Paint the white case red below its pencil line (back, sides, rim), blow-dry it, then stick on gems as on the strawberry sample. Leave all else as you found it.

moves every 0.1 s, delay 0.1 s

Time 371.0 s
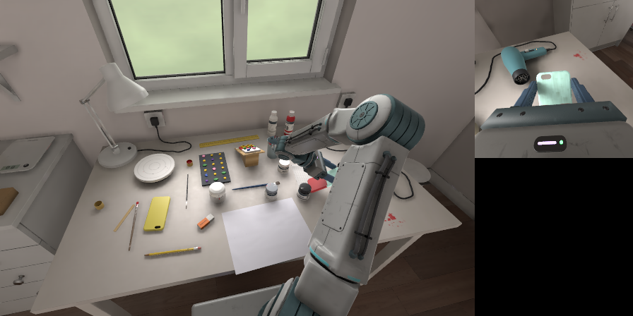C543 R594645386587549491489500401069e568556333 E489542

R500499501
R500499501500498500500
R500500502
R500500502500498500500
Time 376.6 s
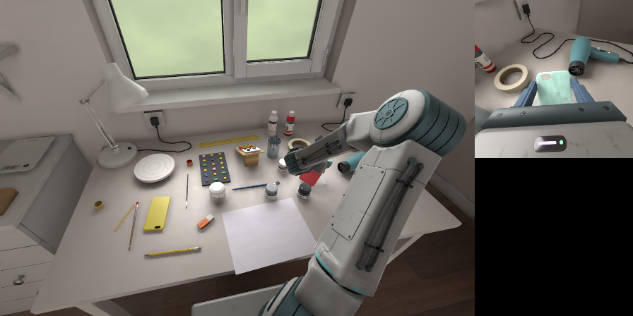C543 R585645409563548560569500428069e572548323 E489542

R498500502500496501500
R498500502500497500500
R498500502500497500500
R497500503500497500500
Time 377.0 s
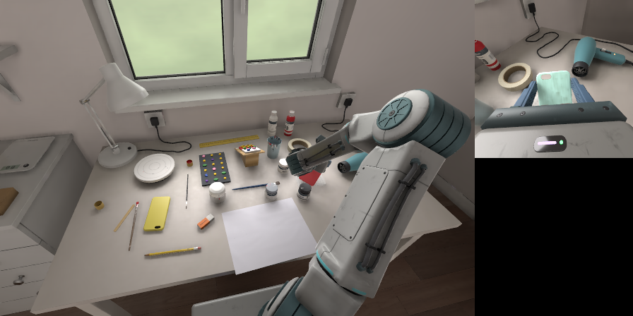C543 R585645410560549564573500431069e572548322 E489542

R498499503500497500500
R498499502500497500500
R499500502500497500500
R499500502501497500500
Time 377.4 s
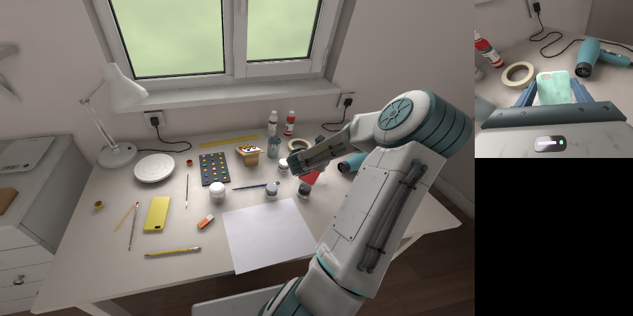C543 R584645411557549566576500435069e573548321 E489542

R499500502
R499500501500498500500
R499500501
R499500501500498500500
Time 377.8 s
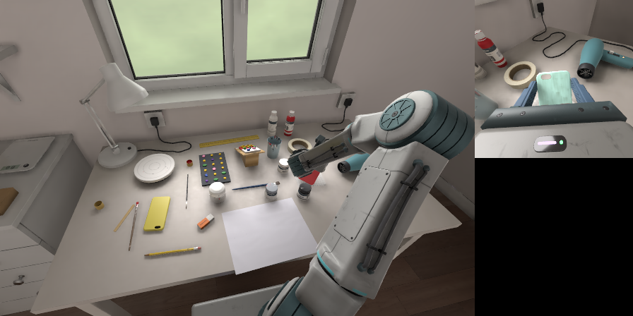C543 R583645412555548568578500437069e573548321 E489542

hold
R499500501500499500500
hold
R500499501500499500500
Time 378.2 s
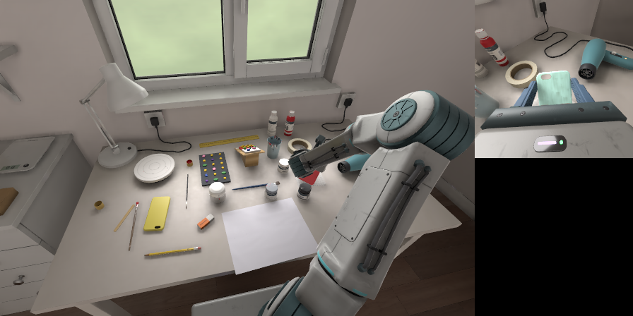C543 R583645412554548569579500439069e573548321 E489542

hold
R500500500
hold
hold
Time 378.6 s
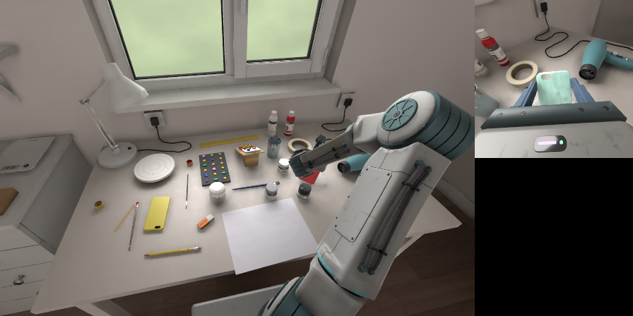C543 R583645412553548570580500440069e574548321 E489542

hold
R498492498
R496483496499501501500e492487488
R491472490497504502500e481477480
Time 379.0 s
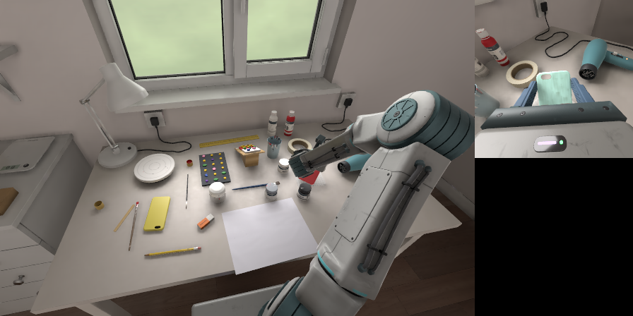C543 R582644412553548570580500439069e573547320 E489542

R485468483495507504500e472471476
R477477474493509506500
R472492468492511508500
R468504465491513509500
